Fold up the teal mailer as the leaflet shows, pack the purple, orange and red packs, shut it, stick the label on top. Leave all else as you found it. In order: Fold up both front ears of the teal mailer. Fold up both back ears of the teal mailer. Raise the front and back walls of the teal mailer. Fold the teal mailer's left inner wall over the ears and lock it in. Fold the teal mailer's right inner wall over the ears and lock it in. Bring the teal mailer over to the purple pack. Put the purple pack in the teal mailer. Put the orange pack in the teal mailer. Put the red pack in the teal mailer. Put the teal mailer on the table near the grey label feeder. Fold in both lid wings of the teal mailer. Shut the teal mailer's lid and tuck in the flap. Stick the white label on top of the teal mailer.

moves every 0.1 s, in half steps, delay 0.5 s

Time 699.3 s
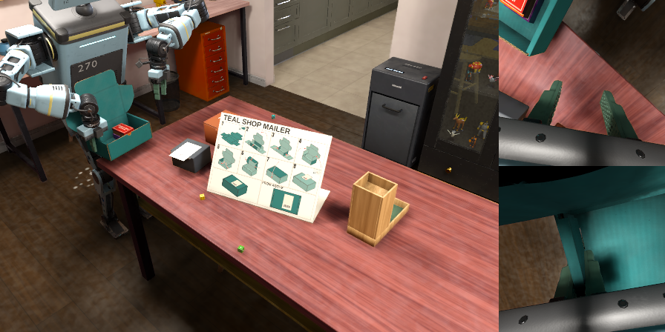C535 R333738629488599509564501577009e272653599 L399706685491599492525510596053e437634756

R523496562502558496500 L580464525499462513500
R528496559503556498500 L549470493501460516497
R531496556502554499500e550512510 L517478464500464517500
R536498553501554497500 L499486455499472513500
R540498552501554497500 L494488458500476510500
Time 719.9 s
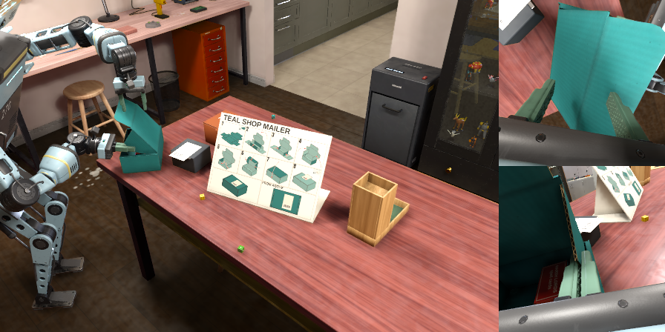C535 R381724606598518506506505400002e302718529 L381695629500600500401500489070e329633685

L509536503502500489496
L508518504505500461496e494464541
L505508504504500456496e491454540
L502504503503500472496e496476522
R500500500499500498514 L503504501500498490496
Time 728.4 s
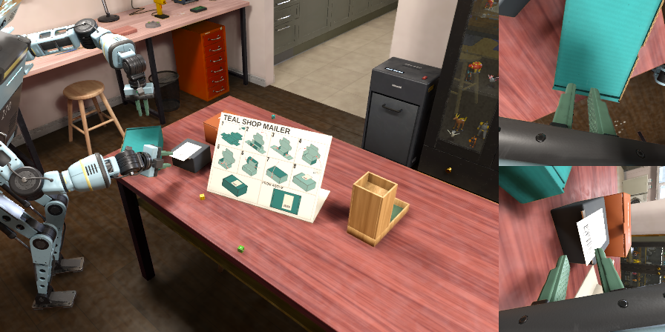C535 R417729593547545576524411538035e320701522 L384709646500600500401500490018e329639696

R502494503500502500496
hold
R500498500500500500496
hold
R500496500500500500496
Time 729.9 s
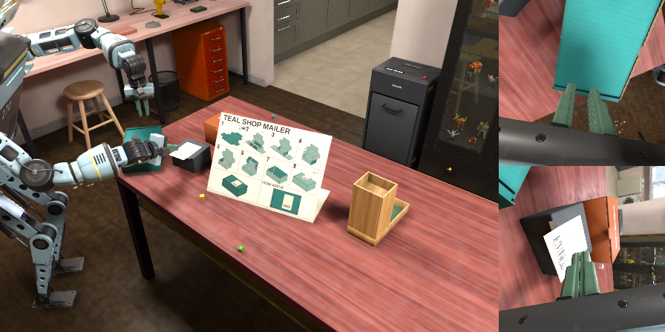C535 R422720602549543576523410536000e325698527 L384709646500600500401500490018e329639696

R491520487502500499534
R482542474
R479552469500500500500
R483550475
R491554487 L500500500
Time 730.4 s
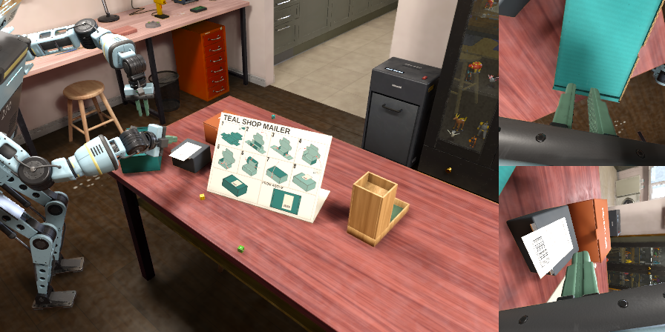C535 R422712602549543576523410536000e327694525 L384709646500600500401500490018e329639696

R500554500500500500496
R507542514
R516528523500500500496
R520512530
R519504531
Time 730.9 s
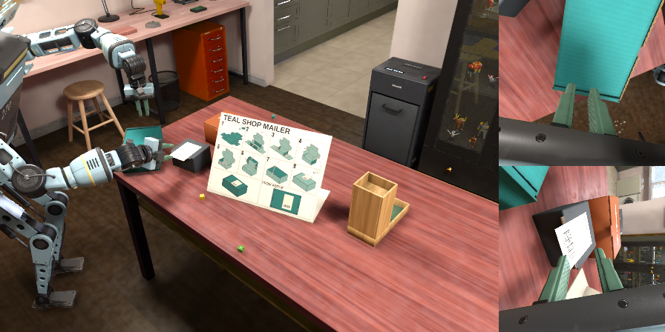C535 R418723596549542576523409536034e321699522 L384709646500600500401500490018e329638696

R511500519
hold
R502500499
hold
hold
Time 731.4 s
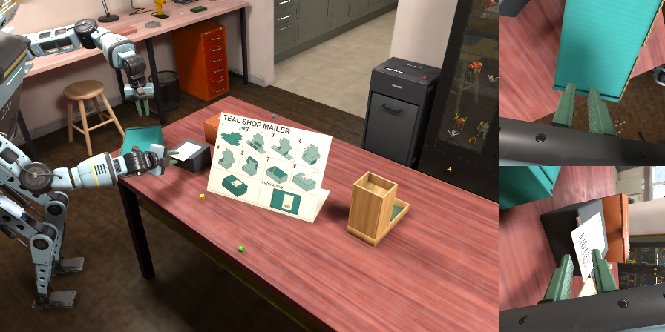C535 R422731601549542577522409535026e322702529 L384709646500600500401500490018e329638696

hold
hold
R499500498
hold
hold
hold
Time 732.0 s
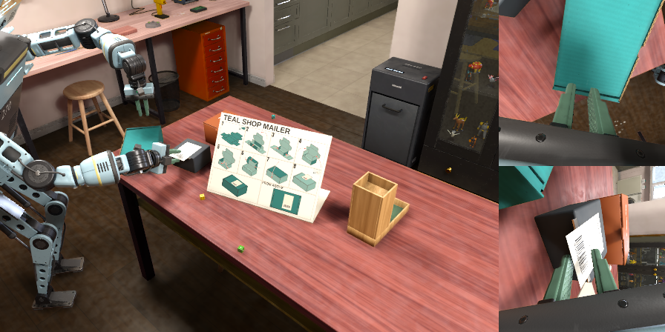C535 R423731603549542576522409536026e324701532 L384709646500600500401500490018e329638696

R500498500500500500493
R499496503
hold
R500498500500500500493
R500500500
R500500500500500500496
hold
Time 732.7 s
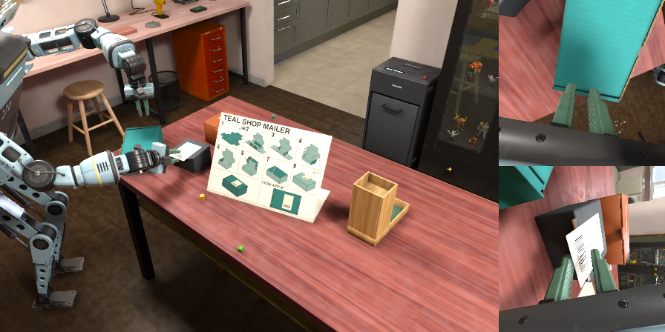C535 R423731603549542576523409536019e324701532 L384709646500600500401500490018e329638696

R500500500500500500497
hold
hold
hold
hold
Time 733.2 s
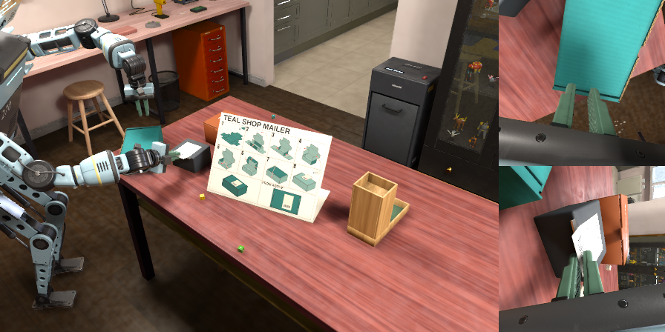C535 R422731603549542576523409536006e324701532 L384709646500600500401500490018e329638696

hold
R499504498
R499492498
R499474498
R499454498e508478476
R498444501
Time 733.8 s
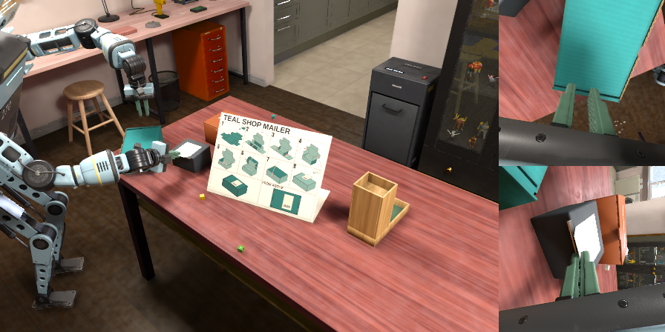C535 R423730603549541577522409534000e324701532 L384709646500600500401500490018e329638696

R500434500
R500432500
R500456500
R500486500
hold
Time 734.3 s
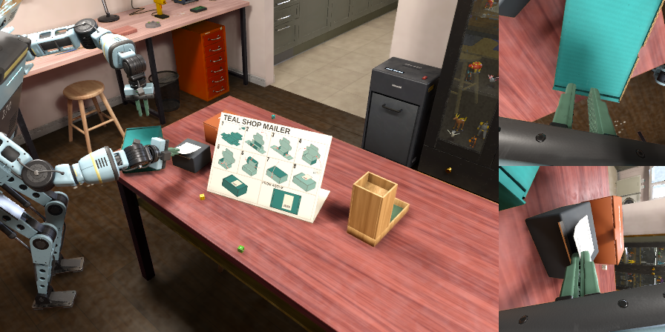C535 R422724603549542576523409535000e325699529 L384709646500600500401500490018e329639696

R500500500
R497500502500502500500
R481496511498514501500e487512487
R463488520496526501500e473524482
R455482526497530499500
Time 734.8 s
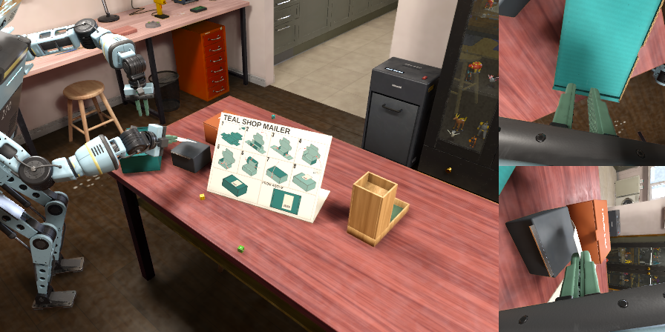C535 R422712603549543576523409536000e327694525 L384709646500600500401500490018e329639696

R453480527500532500500
R450484529500536500500
R450482529499538498500
R444482531498540497500
R433482536501544494500
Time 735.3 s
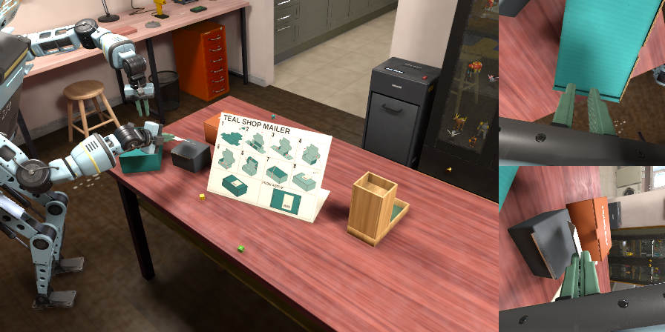C535 R418711605556544570527410535000e324697523 L384709646500600500401500490018e329639696

R423484543504548492500
R413486547505548487500
R410492549506544484500
R413512547507534486500
R426524541505524489500
